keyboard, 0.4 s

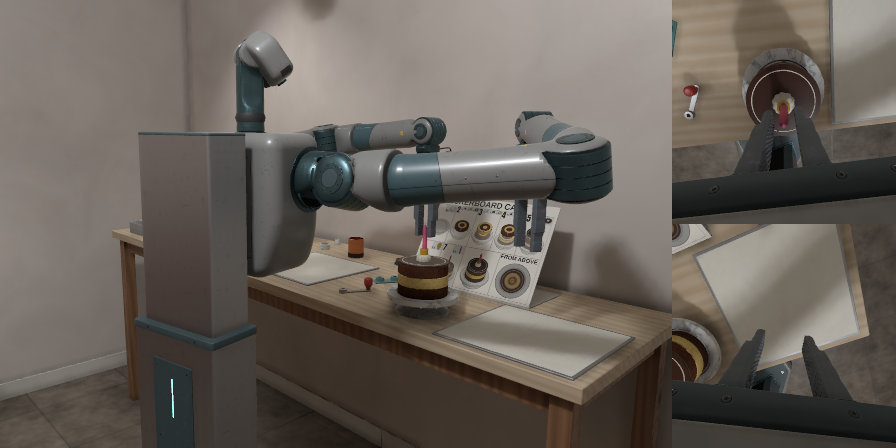R 434 249 1234, 0 100 0, 26 0 -97, 52. L 235 259 1432, 0 100 0, 70 0 -72, 28. Base. Camera 475, 0 17 99, 100 -1 0

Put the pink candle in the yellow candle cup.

L> a14 r38 w11 q5
